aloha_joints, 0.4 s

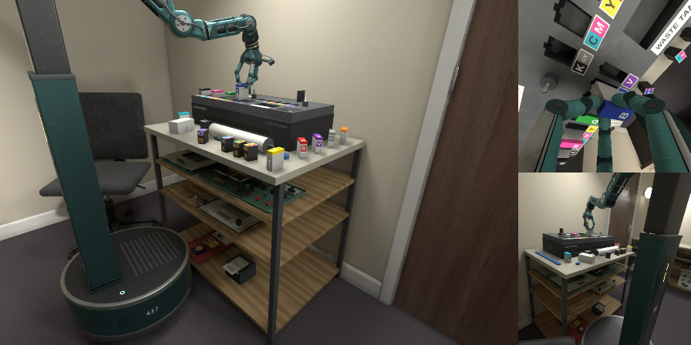R joints 15 39 63 13 -80 159, 573 -117 998, -27 3 -96, -96 -13 26, 21, tips 0 -16 151, 18 11 151, -16 9 151. Torso joints 829. Base. Camera -183 -1149 1107, 58 71 -38, 78 -63 2
[0.269, 0.679, 1.094, 0.221, -1.394, 2.774, 0.14, 0.000, -0.016, 0.151, 0.018, 0.011, 0.151, -0.016, 0.009, 0.151, 0.829, 0.000, 0.000, 0.000]

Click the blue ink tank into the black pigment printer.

[0.273, 0.655, 1.128, 0.232, -1.377, 2.766, 0.04, 0.000, -0.010, 0.148, -0.005, 0.004, 0.139, 0.006, 0.004, 0.139, 0.829, 0.000, 0.000, 0.000]
